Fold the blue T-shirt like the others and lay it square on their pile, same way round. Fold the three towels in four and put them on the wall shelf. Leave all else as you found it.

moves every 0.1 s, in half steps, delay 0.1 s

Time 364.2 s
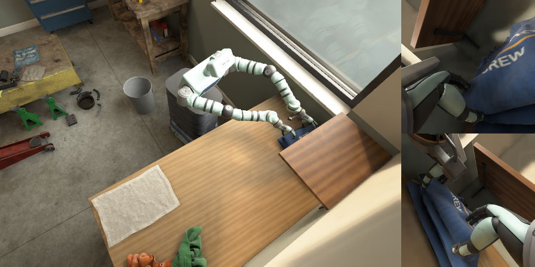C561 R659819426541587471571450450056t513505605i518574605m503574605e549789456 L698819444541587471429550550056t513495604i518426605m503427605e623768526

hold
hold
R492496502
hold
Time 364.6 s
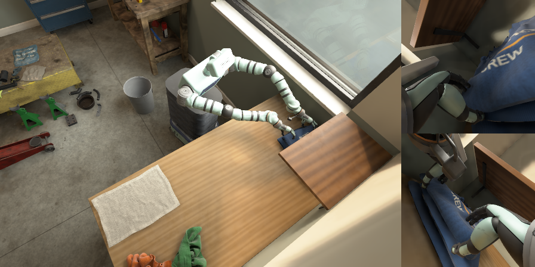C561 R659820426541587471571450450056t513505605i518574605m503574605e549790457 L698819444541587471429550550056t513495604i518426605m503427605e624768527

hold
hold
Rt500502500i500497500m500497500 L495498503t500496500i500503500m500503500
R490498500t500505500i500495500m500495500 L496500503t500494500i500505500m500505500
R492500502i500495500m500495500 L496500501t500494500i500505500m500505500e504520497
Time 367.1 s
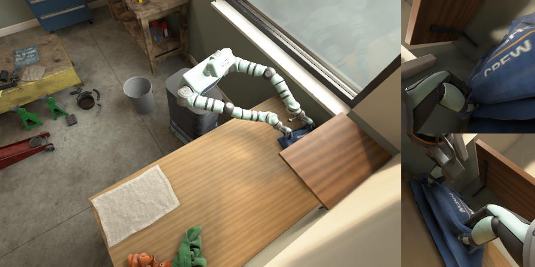C561 R659822426541586471571450450007t513526605i519546606m503545607e551791463 L699822443541587471429550550007t513476605i518455606m503456607e625774527

Rt501514496i499491497m501494496 Lt500489498i499506498m501505498
Rt501521494i499488496m501493496 Lt501482495i498509496m501505496
Rt501521493i498487495m501492496 Lt502476493i498512495m501507495
L495498503m501508495
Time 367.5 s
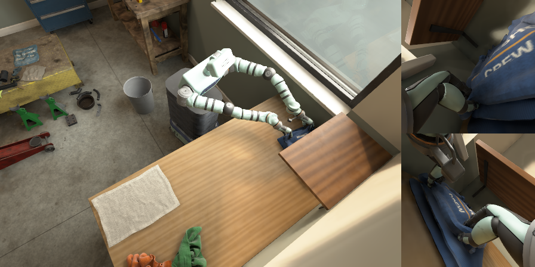C561 R659822426541586471571450450004t513527605i519544606m503544607e551791463 L699822443541587471429550550005t513475605i518458606m503457607e625774527

Rt502520493m501491496
Rt502520493i501487495 Lt501478493m501510496
hold
Lm500510495
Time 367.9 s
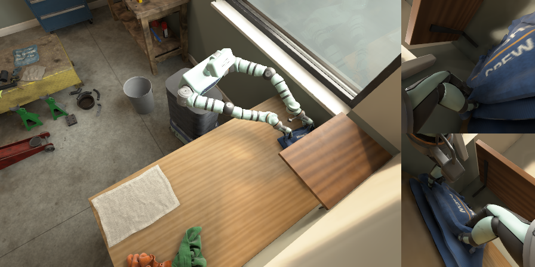C561 R659822426541586471571450451004t513527605i517544606m505544607e551791463 L699822443541587471429550550004t513475605i522459605m504457607e625774527

Li495512495
Rt501521493 Lm501510495
Rm499490495 Lt502477492
Li497513494
Ri497487494
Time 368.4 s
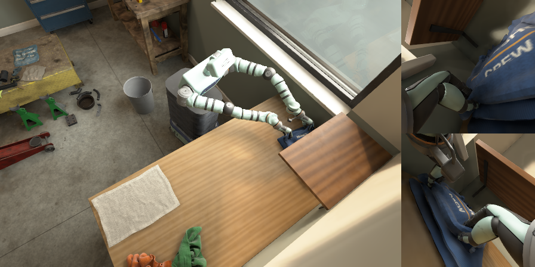C561 R659822426541586471571450450004t514527605i519543606m505544607e551791463 L699822443541587471429550550004t512475605i518458605m504457607e625774527

Rt501522492
hold
hold
hold
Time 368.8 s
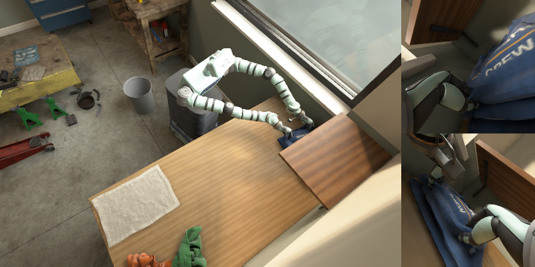C561 R659822426541586471571450451003t512528605i514544606m503544607e551791463 L699822443541587471429550550004t514475606i522459605m505457607e625774527

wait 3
R488488502 L493490504
R484480503 L491482504
R482478502 L491478504
R484478503 L491478504
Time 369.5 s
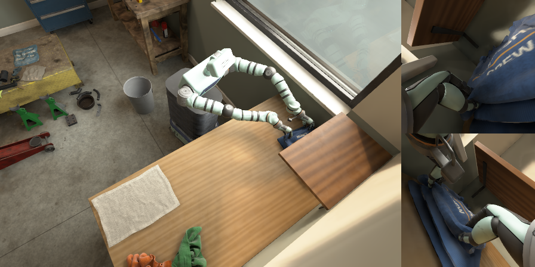C561 R659820426541586471571450451003t512528605i514544606m503543607e549790458 L699820443541587471429550550004t514475606i521459605m505457607e625772527

R487476505 L491478506i495512495
R487476505 L491478508
R487482505 L487482507
R484486503 L485486507
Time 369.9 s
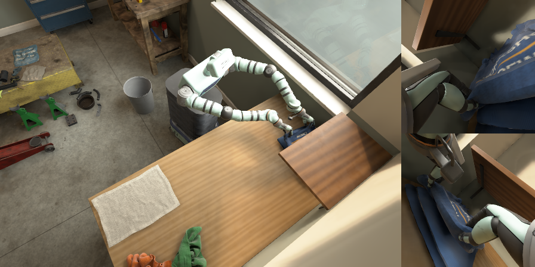C561 R658815427541586471571450450003t512528605i514544606m503543607e548788453 L698816443541587471429550550004t512474605i515458605m505458607e625769529

R481490506e494494481 L484490510
R479494506 L480494512
R479496506 L478496513
R481496508 L478496513
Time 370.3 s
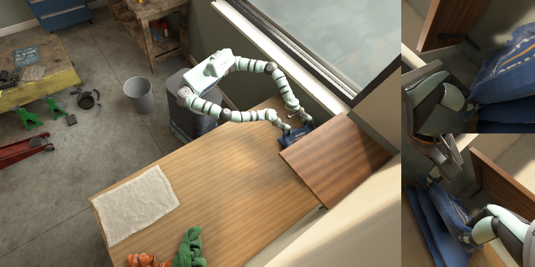C561 R655814428541586471571450451003t512528605i514544606m503543607e545787447 L695815445541587471429550550004t512475605i514458605m505458607e626765532

R481496506 L478496511
R479496506 L480498510
R479496506 L480498510
R481498506 L480498512
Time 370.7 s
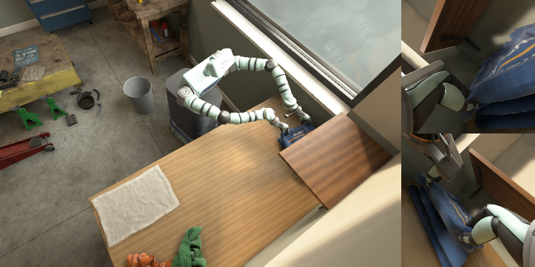C561 R652814429541586471571450451003t512528605i514544606m503543607e542787443 L691815447541587471429550550004t512475605i514458605m505458607e626763535

R487504505 L486504509
R490512502 L491512504
R492516502 L495516503
R494516501 L495516503
